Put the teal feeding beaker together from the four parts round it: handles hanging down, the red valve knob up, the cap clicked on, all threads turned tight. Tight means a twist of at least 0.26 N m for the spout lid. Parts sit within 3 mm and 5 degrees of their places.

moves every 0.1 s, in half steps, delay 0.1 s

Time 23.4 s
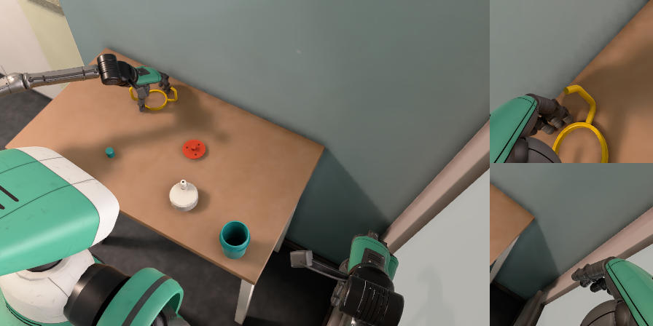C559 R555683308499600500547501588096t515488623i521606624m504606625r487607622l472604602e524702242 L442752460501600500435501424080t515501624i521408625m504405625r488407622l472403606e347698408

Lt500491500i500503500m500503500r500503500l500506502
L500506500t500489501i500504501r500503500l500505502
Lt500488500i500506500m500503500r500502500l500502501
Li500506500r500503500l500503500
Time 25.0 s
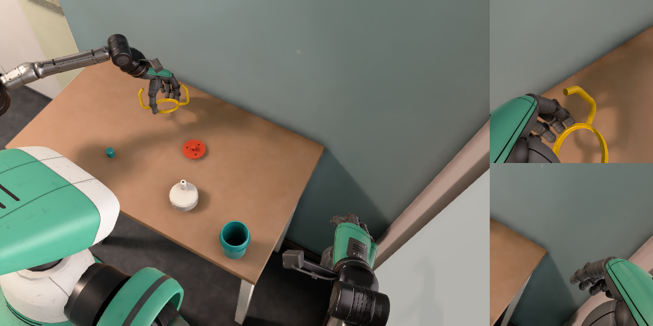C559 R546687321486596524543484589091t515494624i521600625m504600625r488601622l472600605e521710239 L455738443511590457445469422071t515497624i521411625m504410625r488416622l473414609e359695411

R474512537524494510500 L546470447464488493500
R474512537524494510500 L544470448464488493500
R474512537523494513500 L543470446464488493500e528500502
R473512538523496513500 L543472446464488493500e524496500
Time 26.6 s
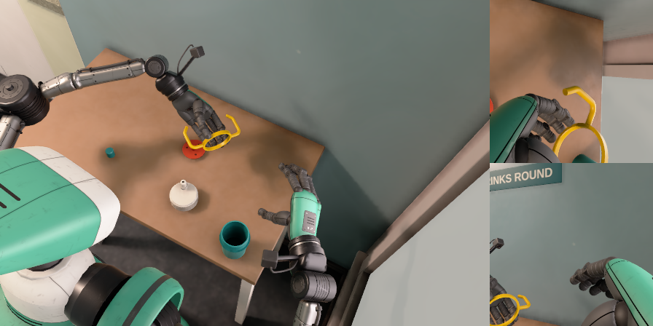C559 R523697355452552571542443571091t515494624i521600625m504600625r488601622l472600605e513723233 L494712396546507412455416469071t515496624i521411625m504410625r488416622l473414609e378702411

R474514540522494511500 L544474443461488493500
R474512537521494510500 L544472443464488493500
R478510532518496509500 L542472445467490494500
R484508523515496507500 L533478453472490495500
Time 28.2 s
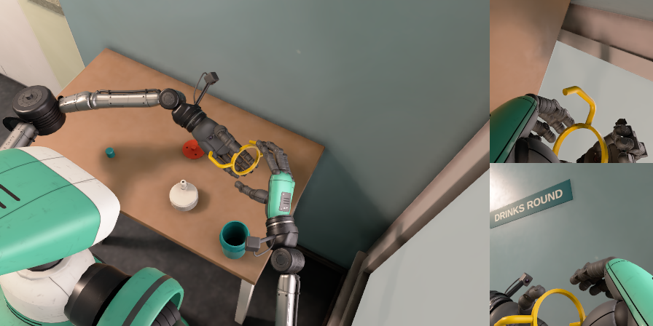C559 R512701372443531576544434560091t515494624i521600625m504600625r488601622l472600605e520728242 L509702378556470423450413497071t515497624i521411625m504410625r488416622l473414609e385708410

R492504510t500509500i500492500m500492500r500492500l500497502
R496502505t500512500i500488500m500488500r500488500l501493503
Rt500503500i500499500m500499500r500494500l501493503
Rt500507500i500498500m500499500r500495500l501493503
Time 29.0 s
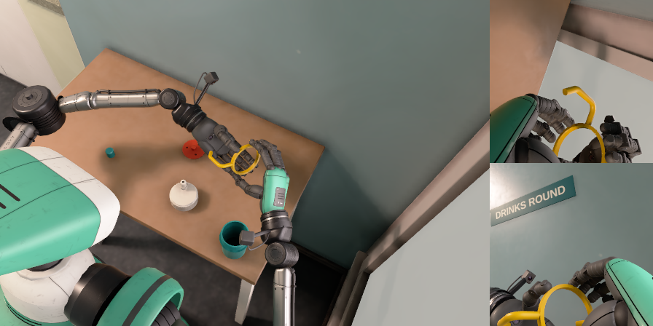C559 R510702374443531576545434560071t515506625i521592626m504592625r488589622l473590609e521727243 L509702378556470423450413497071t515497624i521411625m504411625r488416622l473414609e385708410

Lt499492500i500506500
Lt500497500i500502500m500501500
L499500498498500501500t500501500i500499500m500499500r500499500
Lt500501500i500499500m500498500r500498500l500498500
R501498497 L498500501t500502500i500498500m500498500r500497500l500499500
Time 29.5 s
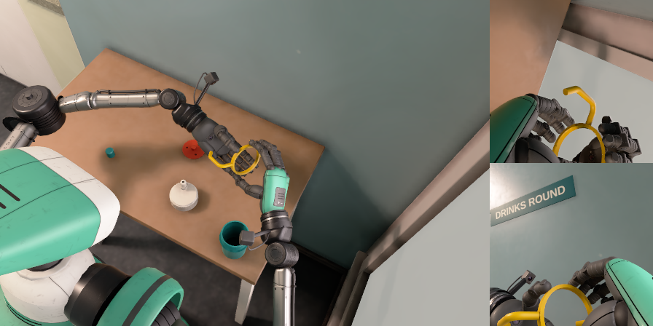C559 R510702374443531576545434560071t515506625i522591625m504592625r488587622l473587610e521727243 L509702378556470423451413498073t515498624i521410625m504410625r488416622l473414609e385708410

R508494487 L491504511t500502500i500498500m500497500r500497500l500498500
R516490474499498498500 L480510528t500506500i500494500m500494500r500493500l500493498
R520486462497496495500 L463518549t500507500i500493500m500493500r500488500l500488496
R517484454493492490500 L452524564503500501500t500494500i500505500m500504500r500504500l500504500
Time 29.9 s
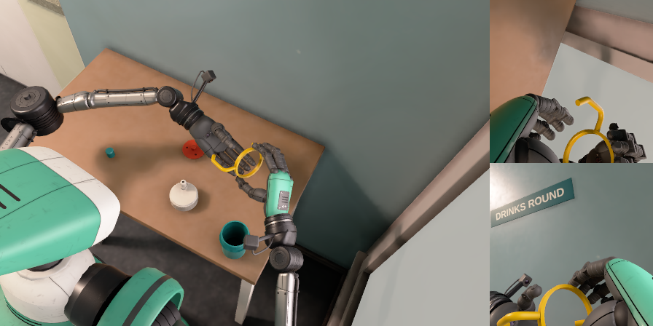C559 R513700369443532575543433561071t515506625i522591625m504592625r488587622l473587610e518729241 L505704383556470423451413498085t515504624i521404625m504404625r488408622l472406608e381710411

R504488453489488481500e487496485 L451520563511502502500t500486500i500513500m500512500r500511500l500514502
R492494457486484476500 L459516550520504508500t500487500r500511500l500508502
R485498460484482472500 L468508539528504512500t500488500i500512500m500512500r500509500l500506500
R485500460484480472500 L473506531532506515500t500488500i500513500m500512500r500511500l500507500
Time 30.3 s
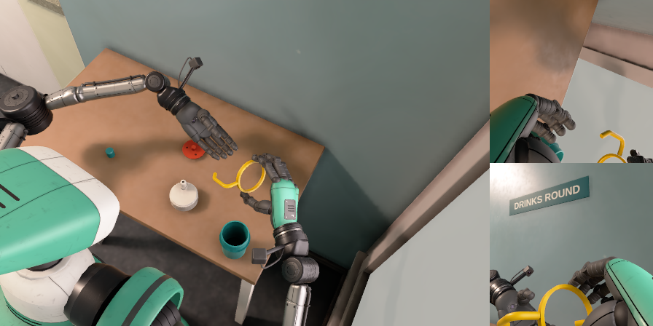C559 R513699361442545567528434569071t515506625i522591625m504592625r488587622l473587610e516729239 L496708394556480420454412490061t515491624i521416625m504415625r488417622l472416609e376710411

R485502460484480470500 L475502527535506515500t500489500i500512500m500512500r500512500l500512500
R485504460484480470500 L475502527535506515500t500490500i500507500m500511500r500505500l500505500
R484506462482480471500 L475504527535506515500t500496500i500505500m500504500r500505500l500505500
R484508465484480472500 L475504527535506515500t500498500m500504500l500503500
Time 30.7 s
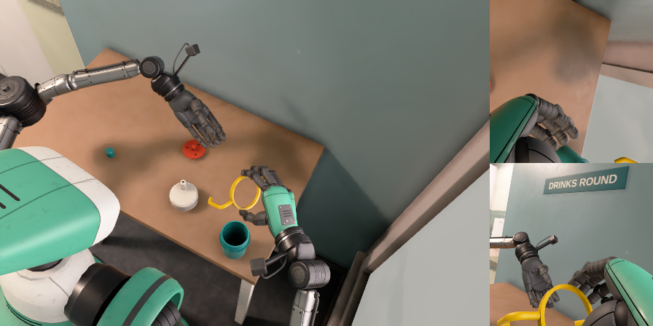C559 R509701351445567551501440580071t515506625i522591625m504592625r488587622l473587610e517727239 L490710400553509416464412468034t515478624i521429625m504429625r488428622l472425609e374700412

R485512471484480472500t502512500i499492501e513478505 L475504527535506515500t500497500
R488516475484480470500e515478507 L475504527535506515500m500501500
R488522479484480470500e516476509 L477506523535506515500t500499500
R489526483484480470500 L480510521535506515500t500498500i500501500m500500501
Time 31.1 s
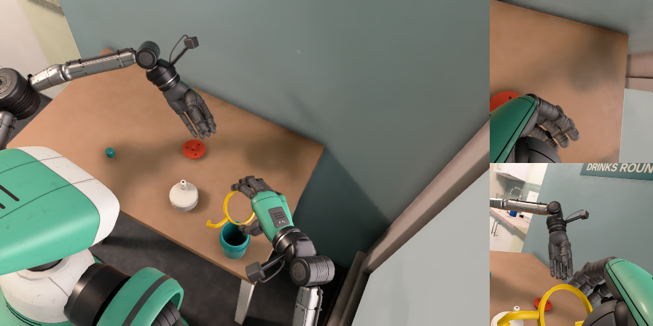C559 R507704345454580537481450584071t516506625i521591626m504592625r488587622l473587610e519724240 L485712405548532418470418451030t515476624i521431625m504431625r488431622l472428609e373695411

R489530488482480471500 L481512518536506517500t500494499i500504500m500502500
R492532491484482472500 L482514517536506517500t500498500i500501500m501500500
R494536495484482472500 L485516513535506515500t500501500i500499500m501500500e502466492
R493540497482480471500t499512500i499492500 L488520511535506515500m500499500
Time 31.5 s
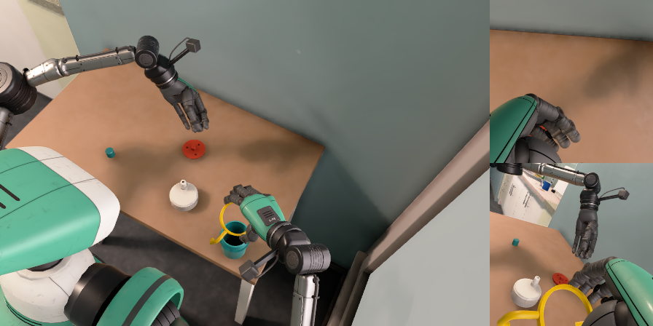C559 R506711342467592522461466585071t516506625i521591626m504591625r488587622l473587610e522720242 L481716409540556427477429433026t515473624i521433625m504431625r488431622l472428609e374689410

R494542499484480470500 L490522510535506515500
R496544501485482471500 L491528508535506515500
R496542501486482473500 L492530506535506515500
R496538501485484474500 L495530503535506515500
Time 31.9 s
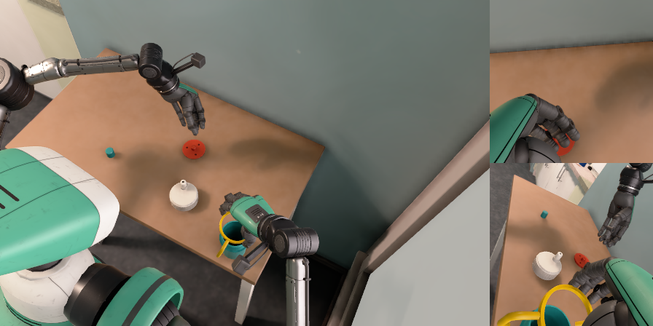C559 R505721342487599506442488580071t515506625i521591625m504591625r488587622l473587610e527713246 L478723412528578444481448417030t515475624i521431625m504431625r488431622l472428609e375682408

R496530501488488479500 L496532501535506515500
R496520501493492486500 L496534501535506515500
L496536501535506515500
R499502498499498498500 L497536499535506515500e521478488
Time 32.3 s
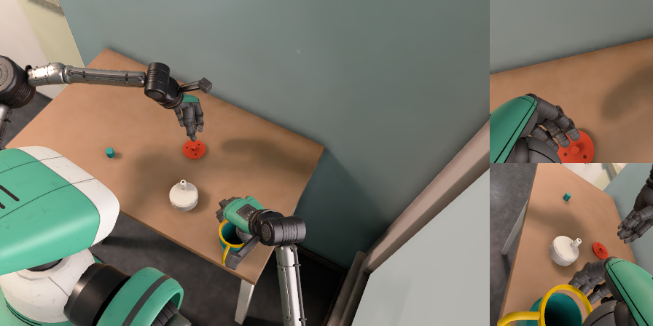C559 R505726342498600499436499577071t515506625i521591625m504591625r488587622l473587610e528710249 L477730414517592464481468407030t515475624i521431625m504431625r488431622l472428609e378679407

L497536499535506515500
L497534499535506515500
L496534501533504513500
L496532501530504511500
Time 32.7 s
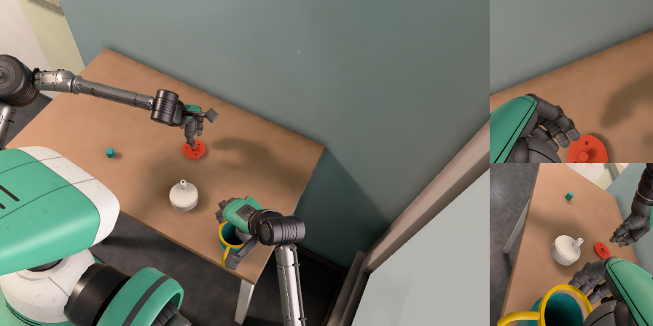C559 R505726341498600499436499576071t515506625i521591625m504591625r488587622l473587610e528710249 L476738415505599488480489403030t515476624i521431625m504431625r488431622l472428609e384676404

L497526499524504510500
L498516501516502506500
L500508500508502504500
hold
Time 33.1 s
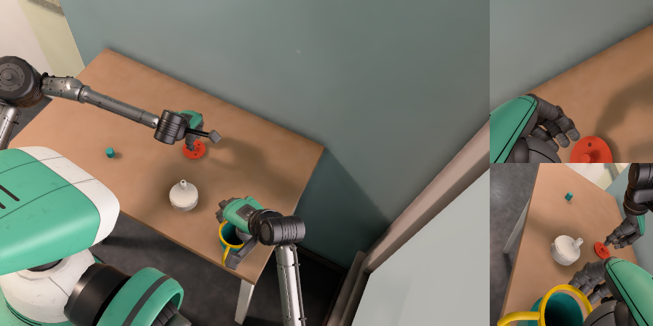C559 R505726341498600499436499577071t515506625i521591625m504591625r488587622l473587610e528710249 L475742415501600500479500402030t515476624i521431625m504431625r488431622l472428609e387675403

hold
L499500498
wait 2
R500506500502500499500
R498514501502500496500
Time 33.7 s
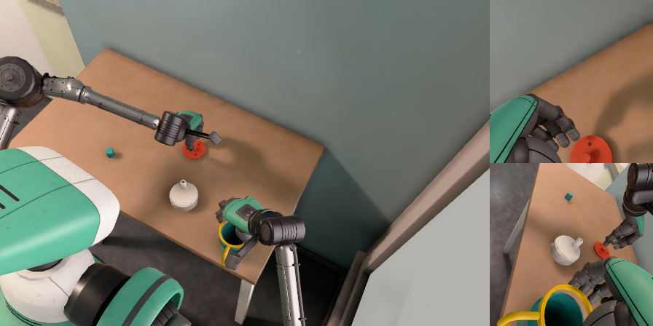C559 R505726341498600499436499577071t515506625i521591625m504591625r488587622l473587610e528710249 L475742415500600500478500402030t515476624i521431625m504431625r488431622l472428609e387675403

R498518501
R500518500
R500520500
R500522500
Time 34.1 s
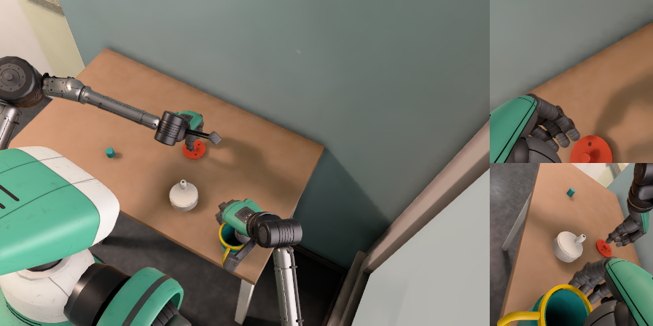C559 R505730342500600500436500577071t515506625i521591625m504591625r488587622l473587610e528712248 L475742415500600500478500402030t515476624i521431625m504431625r488431622l472428609e387675403

R499522498
R499520498t500509500i500494500m501497500
Rt500503500i500498500m500499500l500501500
Rt500499500i500501500m500501500r500501500
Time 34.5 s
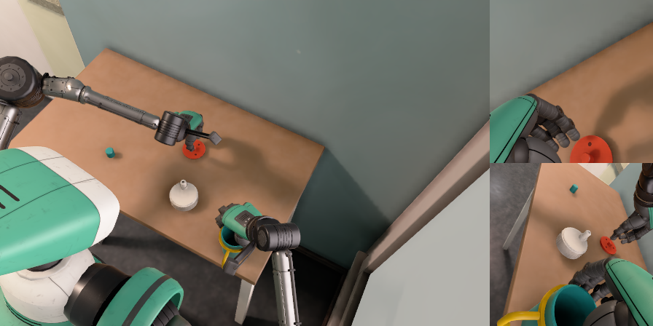C559 R505735341499600500436500577071t515505625i521591625m504592625r488587622l473587610e527713247 L475742415500600500478500402030t515476624i521431625m504431625r488431622l472428609e387675403

R500500500500498500500t500499500i500501500m500502500r500502500
Rt500498500i500502500m500502500r500503500l500502499
Rt500498500i500502500m500503500r500503500l500503499
Rt500493500i500506500m500506500r500507500l500507497
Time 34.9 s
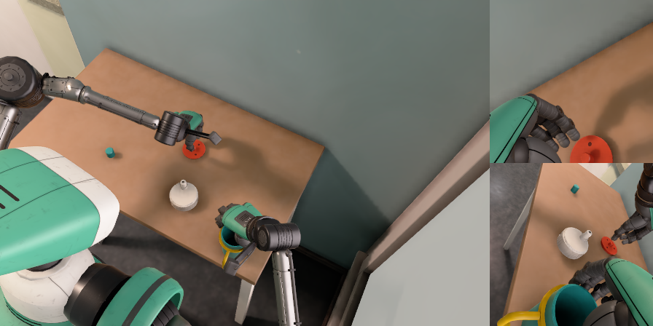C559 R505735342499600500435500576076t515503625i521594625m504594625r488589622l473589609e527713247 L475742415500600500478500402030t515476624i521431625m504431625r488431622l472428609e387675403

Rt500492500m500505500r500510500l500508497
Ri500503500l499507497
R500496500 L500502500
R500482500l500502499 L500516500
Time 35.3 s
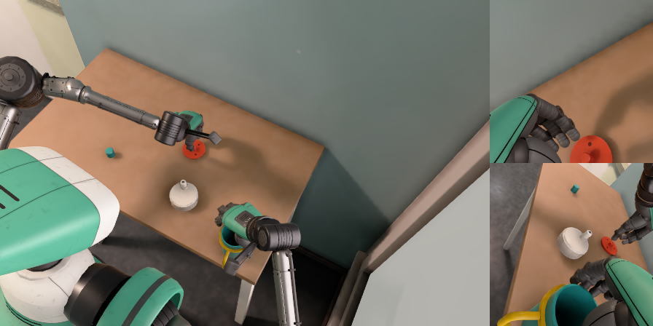C559 R505735342499600500435500576089t515495625i521599625m504599625r488599622l472596606e527713247 L475742415500600500478500402030t515476624i521431625m504431625r488431622l472428609e387675403

R500464500t500502500i500497500m500498500r500498500l500499501 L498530501
R507440500t500504500i500495500m500495500r500495500 L497534499500498500500e504508502
R519422496t500504500 L500528500t500498500i500502500m500502500r500504500l500503500e509504499
R548422489t500501500i500499500m501500500 L500518500t500495500i500505500m500505500r500506500l500505500
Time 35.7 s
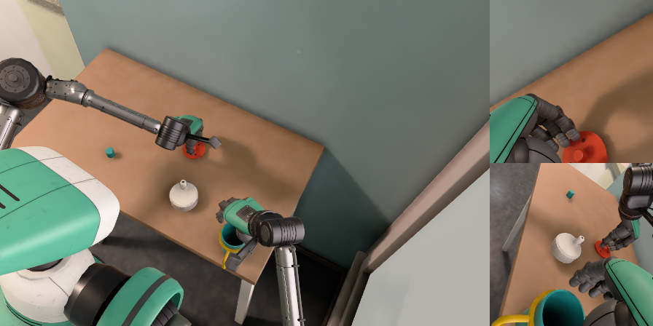C559 R507724341499600500435500576081t515499625i521594625m504595625r488595622l472595607e529710250 L475749416500600500479500402029t515475624i521431625m504431625r488432622l472429609e388677403

R575436483t500505501i500497501m500499500 L500506500l500505500
R595456479t500501500i500499500m500499500 Lt500496500i500505500m500505500r500506500l500505500
R603470478498500501500t500503500i500498500m500499500 Lt500496500i500505500m500505500r500506500l500505500
R603484478t500506500i500497500m500498500 Li500505500m500505500r500506500l500505500
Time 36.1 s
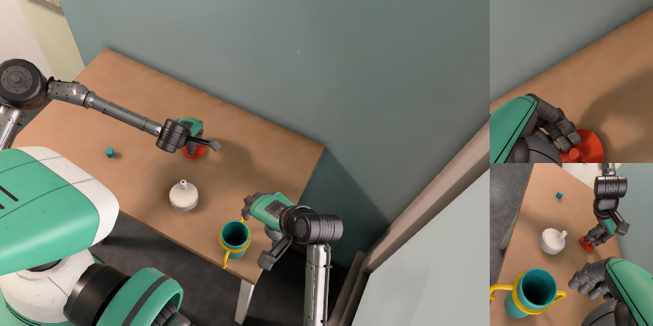C559 R525713337499600500435499576077t515501625i521592626m504594625r488594622l472595607e530707251 L475749415500600500479500402018t515470624i521437625m504437625r488439622l472435609e389677403

R597494479t500512501i500494501m500496500 Lt500496500i500505500m500505500r500506500l501505500
R575502485t500498500i500502500m500499500 Lt500496500i500505500m500505500r500506500l501505500
R551506489 Lt500496500i500505500m500505500r500506499l500505500
R525506495 Lt500496500i500505500m500505500l500505500
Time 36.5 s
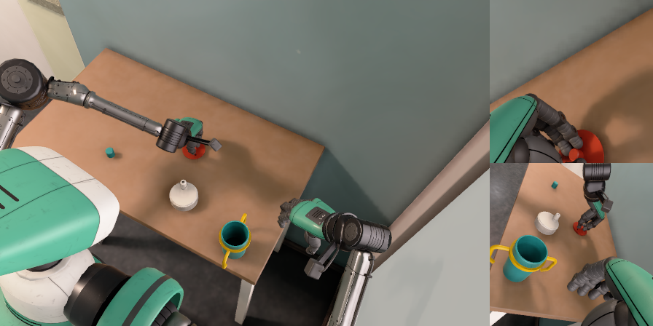C559 R540713334498600500435499576070t515506626i521590626m504592625r488594622l472595607e531706252 L475749415500600500479500402009t515466624i521442626m504442625r488446622l473441609e389677403

Lt500498499i500502499m500501499l500505500
Lt500493498i500503499m500501499
Lt501487496i500505498m500502499
L501498497500502500500t501486496i499506498m500503499
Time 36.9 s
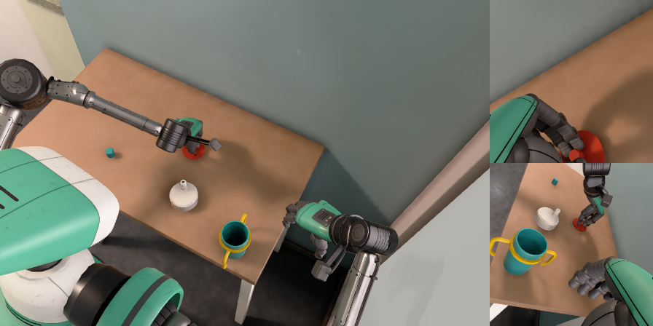C559 R542713334499600500435499576077t515501625i521593626m504593625r488594622l472595607e531706253 L475749416500600500479500402007t515465624i521444626m504443626r488449621l473446609e389677403

L503486491500506500500i499508497m500505498l500501500
L508470480500510500500m501506497r500502500l500502500
L516448463500516500500t500492498i500507498m501505498
L522432447500524500500i500506498
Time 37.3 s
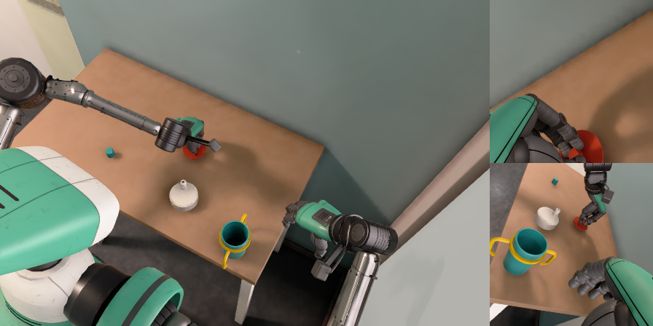C559 R542713334499600500435499576077t515501625i521593626m504593625r488594622l472595607e531706253 L476745413500600500474500403005t516464624i521444626m504443625r488449621l472448609e388676403

L525422434500528500500e500466483
L528424428500530500500t500491497e505466479
L534430419500532500500e516470477
L537442409500534500500e520478479
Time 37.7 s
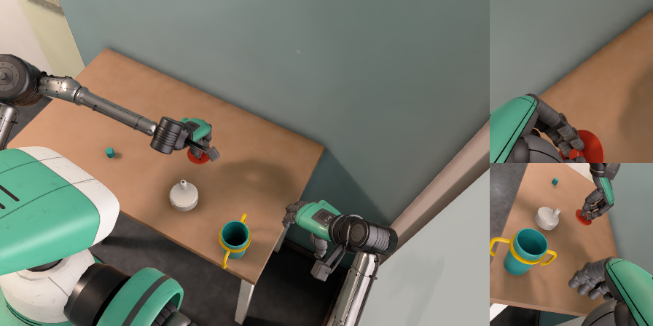C559 R542714334499600500435499576077t515501625i521593626m504593625r488594622l472595607e531706253 L482730399500600500455500411006t515465624i521445626m504443626r488450621l472449609e389670400

L539452405499532498500e530482477
L540464402499532498500e536486475
L542470401500530500500
L540478402500530500500
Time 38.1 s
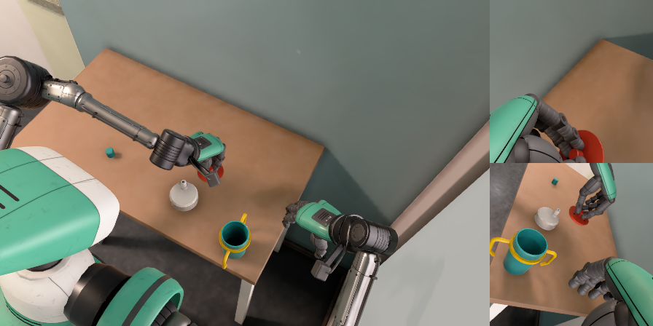C559 R542713334499600500435499576077t515501625i521593626m504593625r488594622l472595607e531706253 L492720377500600501434500425006t515465624i521445626m504443626r488450621l472449609e397665393

L537484405500528500500
L536488410499528498500
L533494417499526498500e540500470
L531500425499524498500e537500470
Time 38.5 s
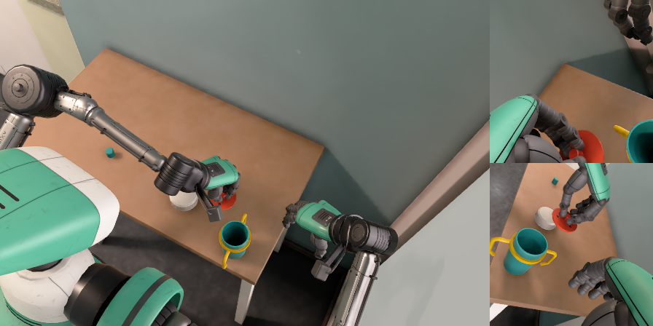C559 R542713334499600500435499576077t515501625i521593626m504593625r488594622l472595607e531706253 L499718358500600501420500440006t515465624i521445626m504443626r488450621l472449609e406665387

L529508432500520500500e535504474
L526514439498518501500e533508477
L518518449500516500500
L515516461499512498500
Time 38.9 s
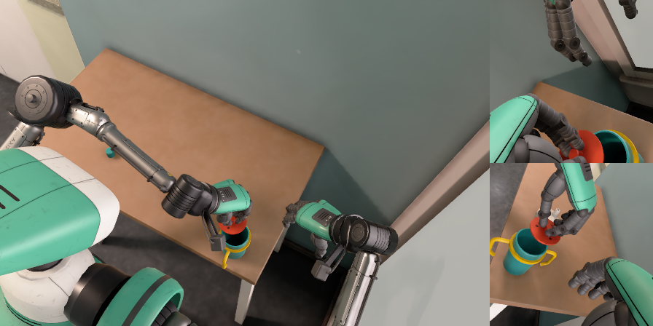C559 R542713334499600500435499576077t515501625i521593626m504593625r488594622l472595607e531706253 L504720347499600501414500450006t515465624i521445626m504443626r488450621l472449609e412666383

L510508479
L503502493500502500500
hold
hold
L498506501501500497500
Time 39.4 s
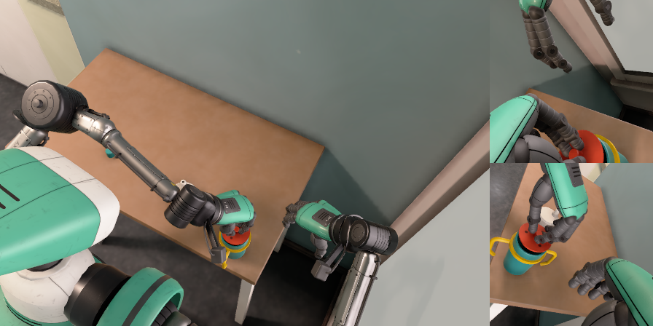C559 R542713334499600500435499576077t515501625i521593626m504593625r488594622l472595607e531706253 L506722343500600501411500454006t515465624i521445626m504443626r488450621l472449609e415667381

L497516502502500496500
L496522501
L497520499t501493498i499504499m500504499
Lt500498499i500501499m500501499
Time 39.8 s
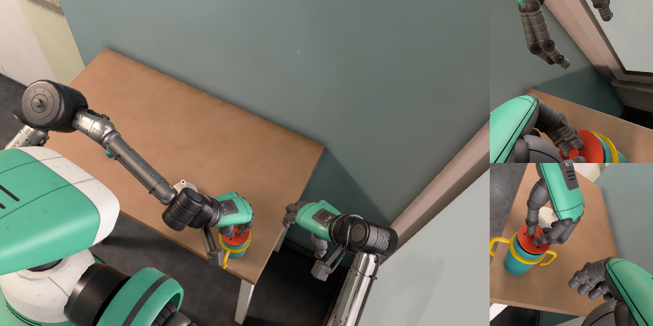C559 R542713334499600500435499576077t515501625i521593626m504593625r488594622l472595607e531706253 L505725343501600502411502454006t515465624i521445626m504443626r488450621l472449609e414667382

L500500500t500501500i500499500m500499500r500499500l500499500
Lt500501500i500499500m500498500r500498500l500498500
Lt500502500i500498500m500498500r500497500l500497500
Lt500502500i500498500m500497500r500497500l500497500
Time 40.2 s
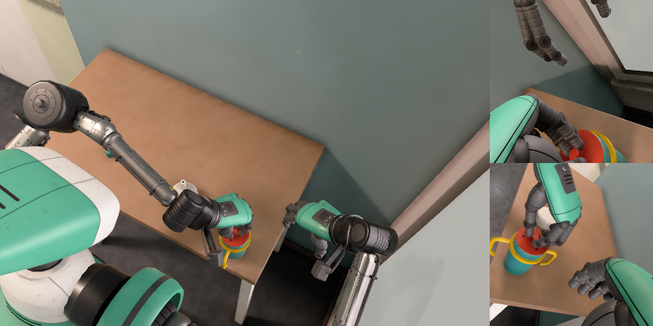C559 R542713334499600500435499576077t515501625i521593626m504593625r488594622l472595607e531706253 L505726343501600502411502454009t516466624i521443626m504442626r488450621l473448609e414668382

Lt500505500i500493500m500494500r500493500l500494500
Lt500509500i500489500m500490500r500483500l500483500
Lt500507500
Lr500490500
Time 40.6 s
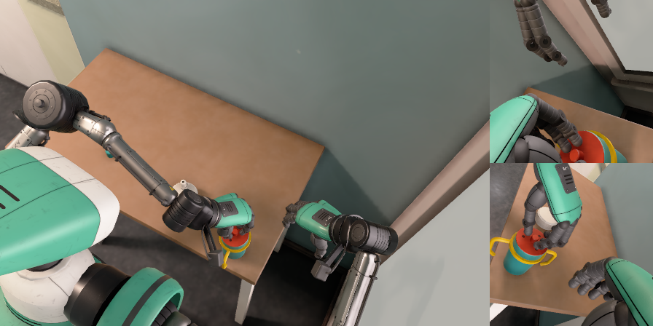C559 R542713334499600500435499576077t515501625i521593626m504593625r488594622l472595607e531706253 L505726343501600502411502454023t515473624i521435626m504434626r488438621l472436610e414668382

Lr500496500
L500496500
L499482498
L495468503502498499500t500502500i500498500m500499500r500498500l500498500
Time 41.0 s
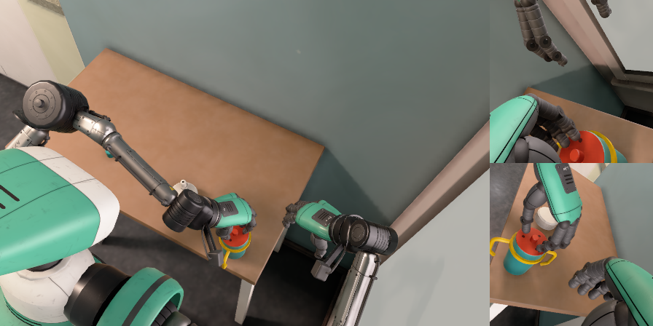C559 R542713334499600500435499576077t515501625i521593626m504593625r488594622l472595607e531706253 L505725343501600502411502453029t515475624i521431626m504431626r488431621l472429609e414667382

L479464519500492500500t500507500i500493500m500493500r500493500l500493500
L461472539500486500500t500513500i500488500m500488500r500487500l501490500e464480518
L440486558500478500500t500517500i500484500m500483500r500485501l500484500e445478530
L426500572498472501500t500518500i500482500m500482500r500483500l500483498e434484538
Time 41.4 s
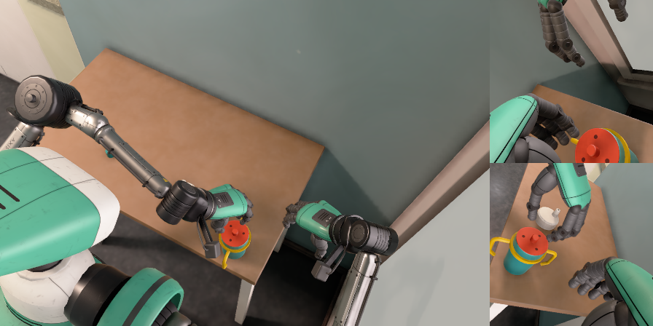C559 R542714334499600500435499576077t515501625i521593626m504593625r488594622l472595607e531706253 L500719348502600502415503447046t515484625i521423626m504422626r488422621l473421609e407664385

L420508579498470501500t500518500i500482500m500482500r500482500l499483496e429490541
L422516577498470501500t500513500l500490496e431496537
L426524572499470503500m500493499e438500533
L431536566499470503500e446504527
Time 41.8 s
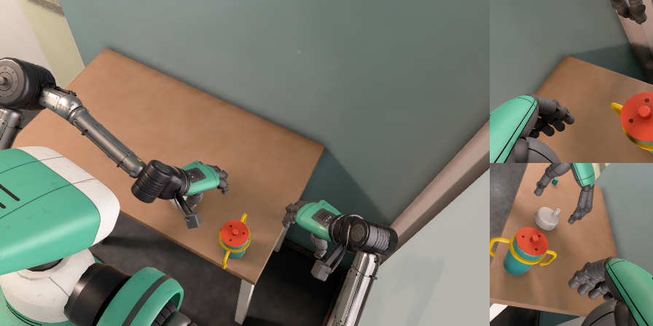C559 R542713334499600500435499576077t515501625i521593626m504593625r488594622l472595607e531706253 L484721364502600501428502431087t515504625i522403626m504403626r487402622l472403606e393663394

L443550558499470503500
L456562545499474503500
L470558530499480503500
L482540520500486500500
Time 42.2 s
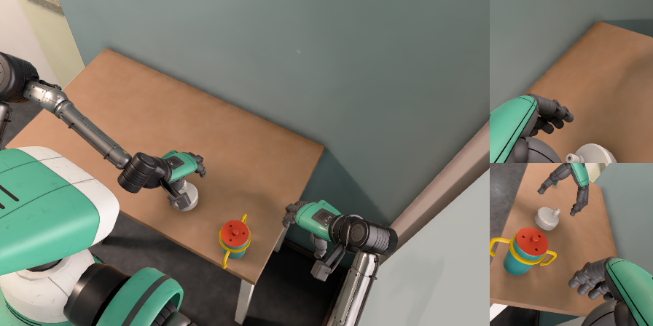C559 R542713334499600500435499576077t515501625i521593626m504593625r488594622l472595607e531706253 L474730374500600500442500419089t515505625i522402626m504401625r487401622l472401605e387665397

L490520510
hold
hold
hold
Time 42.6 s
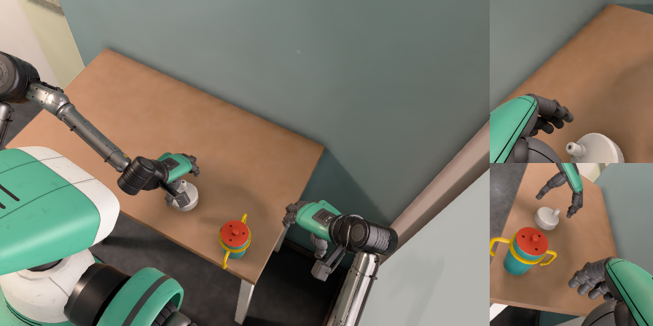C559 R542713334499600500435499576077t515501625i521593626m504593625r488594622l472595607e531706253 L471736376500600500447500415089t515505625i522402626m504401625r487401622l472401605e387666398

L500516500501500502500
L500532500
L502550499e518514502
L500556500e518514502
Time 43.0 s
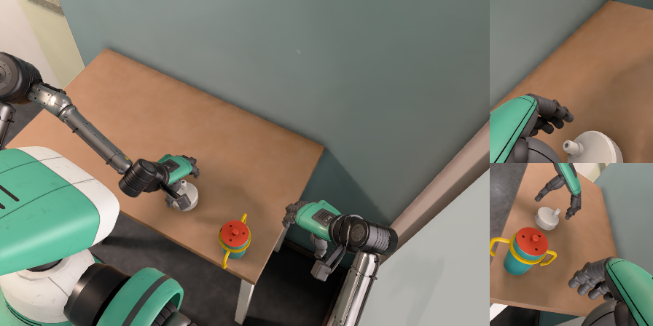C559 R542713334499600500435499576077t515501625i521593626m504593625r488594622l472595607e531706253 L471739377500600501447500415089t515505625i522402626m504401625r487401622l472401605e388668399

L500550500
L500534500t500498500i499502500m500503500r500503500l500502501
L500518500t500492500i499507500m500509500r500508500l500507503
Lt500489500i500511500m500512500r500512500l500510504
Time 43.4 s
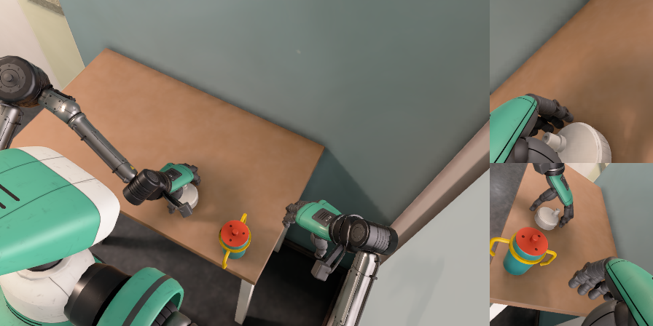C559 R542713334499600500435499576077t515501625i521593626m504593625r488594622l472595607e531706253 L471750377499600501447500415086t515504625i521403626m504403625r488403622l472402606e392671399

Lt500489499i500510499m500512500r500511500l500510503
Lt500496499i500503499m500505500r500505500l500503501
Lt500496500m500501500r500503500l500503500
Lt500484501i500505501m500502500
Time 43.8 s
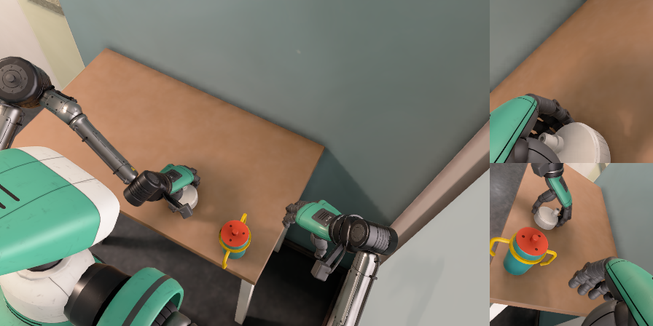C559 R542713334499600500435499576077t515501625i521593626m504593625r488594622l472595607e531706253 L471750377499600501447500415070t516497624i521412625m504412625r488414622l472412609e392671399

Lt501473499i500512501m500506500
R496500501498504504500 Lt501471497i500514500m500509499
R489502502497508509500 Lt501472496i499517499m501512498r500501500l500501500
R482506502498514518500 Li499518499m501513498r500502500
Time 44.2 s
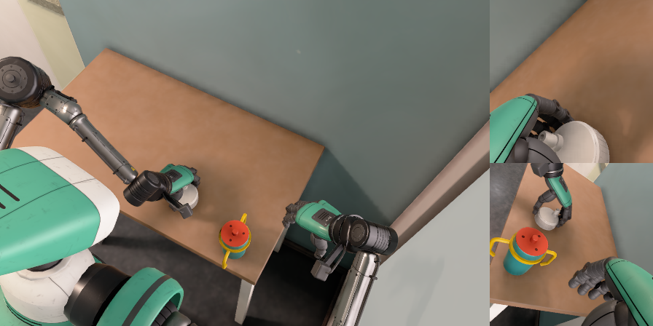C559 R541713334498600499436499577077t515501625i521593626m504593625r488594622l472595607e531706253 L471750377500600501447500415068t516493625i521411626m504410626r488415622l472414609e392671399

R475508502497520524500 Ll500501500
R471508503496522527500e492512481
R469508504496524529500 L499498498
R469510504497524531500 L504486495500502500500
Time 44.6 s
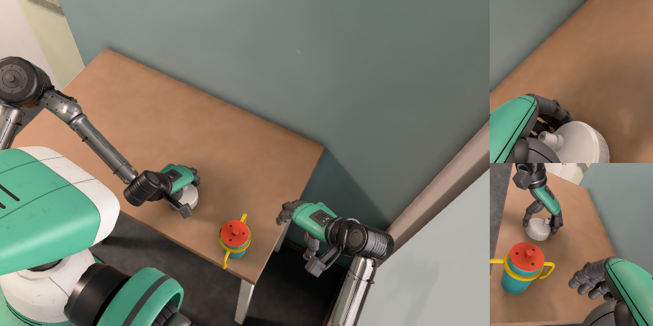C559 R535715335480598498448491585077t515501625i521593626m504593625r488594622l472595607e529709250 L471750377500600501447500415067t516493624i521411625m504411625r488416622l472415609e392671399

R469510504497524531500 L508470490500506500500
R471514503496524529500 L518446483500508500500
R472514502496524529500 L523428477500512500500
R475518502497524531500 L530414470501514502500e505470479
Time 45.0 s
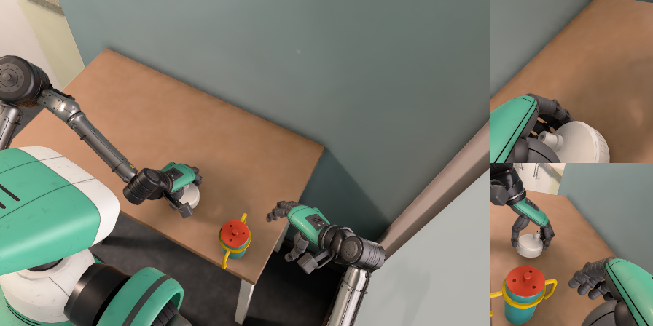C559 R529717336462592500465485592077t515501625i521593626m504593625r488594622l472595607e527713247 L473744375500600501444500417067t516493624i521411625m504411625r488416622l472415609e391669399

R477520501497524531500 L536412464501516502500e511466473
R478522500496524529500 L546418454500516500500
R481526501496524529500 L553430447500516500500
R486530500496524529500 L561442441500516500500
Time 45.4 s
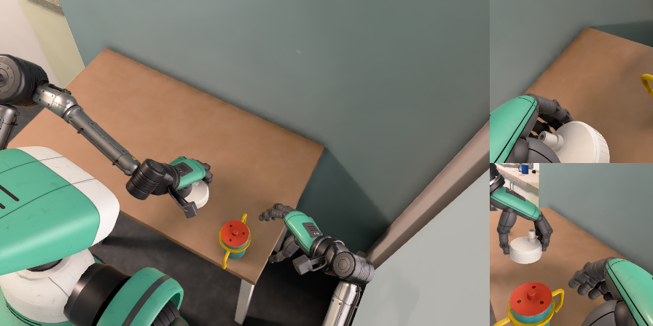C559 R523721336441581507487483598077t515501625i521593626m504593625r488594622l472595607e521720241 L482725366499600501434500425067t516493624i521411625m504411625r488416622l472415609e396663392

R488532501497524531500 L565456436500516500500
R490534500497524531500e466520472 L564470434500516500500e558496453
R492536498496524529500 L562480438500514500500e555498453
R493538497496524529500 L555496446499512498500e549504459
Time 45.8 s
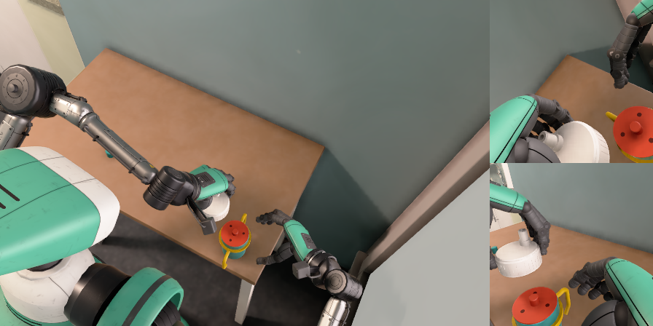C559 R520727337428568515505484599077t515501625i521593626m504593625r488594622l472595607e516724236 L494717355498600501427500432067t516493624i521411625m504411625r488416622l472415609e405662385

R493538497496524529500 L548510453501512497500
R492540498496524529500 L536518464501510497500
R492540498496524529500 L525516476500506500500
R492538498495524528500 L514510488
